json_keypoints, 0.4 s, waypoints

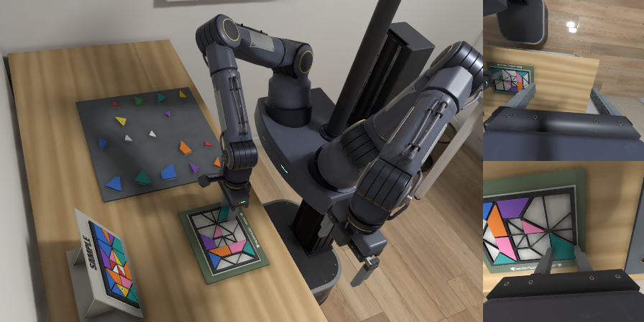R 392 128 27, 0 0 -100, -4 -100 0, 40. L 330 462 273, 0 0 -100, 0 100 0, 110. Base. Camera 824 749 1000, -40 -57 -71, -89 42 16
{"right": {"points": [392.5, 127.6, 147.3, 393.4, 157.8, 27.3, 391.0, 97.5, 27.3]}, "left": {"points": [330.0, 461.7, 392.5, 329.7, 526.6, 272.5, 329.8, 396.6, 272.6]}, "base": [0.0, 0.0, 0.000]}

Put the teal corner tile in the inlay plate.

{"right": {"points": [391.9, 127.4, 145.3, 392.6, 153.0, 25.3, 390.5, 101.7, 25.3]}, "left": {"points": [330.1, 461.7, 392.4, 329.9, 526.6, 272.4, 329.9, 396.6, 272.5]}, "base": [-0.1, 0.0, 0.001]}
